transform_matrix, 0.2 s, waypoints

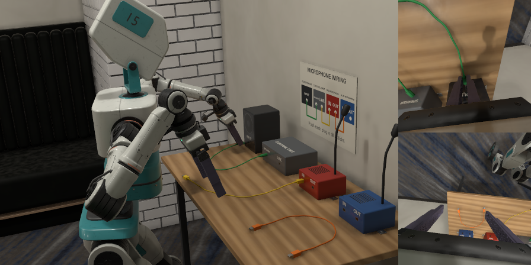R 276 -440 1052, 34 6 -94, -17 99 0, 128. L 509 488 829, 42 9 -90, -21 98 0, 12. Base. Camera 148 -1707 1609, 8 95 -31, 99 -10 -7
right matrix: -0.924 -0.171 0.341 0.276 -0.160 0.985 0.060 -0.440 -0.346 0.001 -0.938 1.052; gripper: 0.128
left matrix: -0.884 -0.211 0.418 0.509 -0.190 0.977 0.092 0.488 -0.428 0.002 -0.904 0.829; gripper: 0.012
base: 0.000 0.000 0.000

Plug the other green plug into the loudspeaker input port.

left matrix: -0.883 -0.212 0.419 0.510 -0.191 0.977 0.092 0.488 -0.429 0.002 -0.903 0.829; gripper: 0.000
